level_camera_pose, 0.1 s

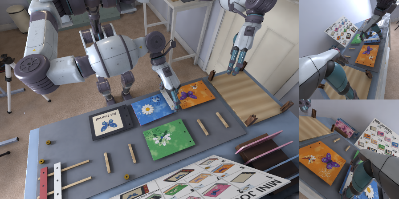R 75 601 478, 0 100 0, 46 0 -89, 80, tips 17 -3 154, 30 52 80, 9 141 153. L 375 508 603, 0 100 1, 34 0 94, 119, tips 22 14 152, 30 -130 154, 6 -130 154. Base. Camera 1449, -2 80 60, 100 3 0
R519650369500600500546500411080t500500500i500500500m500500500 L594627401500600501534500594119t500500500i500500500m500500500 B500500500

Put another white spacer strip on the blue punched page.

R519651369500600500546500411064t499515502m500483503
